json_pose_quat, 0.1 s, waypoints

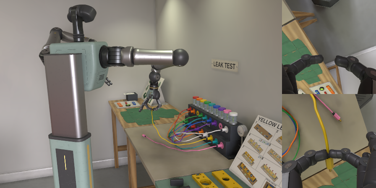R 341 -342 173, -2 10 -99, -14 98 11, 0, tips 0 -11 128, 23 78 145, 0 7 130, -23 78 145. L 432 120 319, 0 0 -100, -10 100 0, 20, tips 0 20 129, 23 -103 129, 0 -18 131, -23 -102 129. Base. Camera -1258 -883 628, 91 35 -20, 35 -94 -4
{"right": {"position": [0.341, -0.342, 0.173], "rotation": [0.007, 0.069, -0.996, -0.052], "gripper": 0.000, "thumb": [0.000, -0.011, 0.128], "index": [0.023, 0.078, 0.145], "middle": [0.000, 0.007, 0.130], "ring": [-0.023, 0.078, 0.145]}, "left": {"position": [0.432, 0.120, 0.319], "rotation": [0.000, -0.048, 0.999, 0.000], "gripper": 0.020, "thumb": [0.000, 0.020, 0.129], "index": [0.023, -0.103, 0.129], "middle": [0.000, -0.018, 0.131], "ring": [-0.023, -0.102, 0.129]}, "base": [0.000, 0.000, 0.000]}

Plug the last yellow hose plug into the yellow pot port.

{"right": {"position": [0.355, -0.385, 0.182], "rotation": [0.000, -0.048, -0.997, -0.057], "thumb": [0.000, 0.001, 0.120], "index": [0.023, 0.079, 0.145], "middle": [0.000, -0.011, 0.117]}, "left": {"position": [0.433, 0.120, 0.319], "gripper": 0.021, "thumb": [0.000, 0.019, 0.129], "index": [0.023, -0.102, 0.130]}}
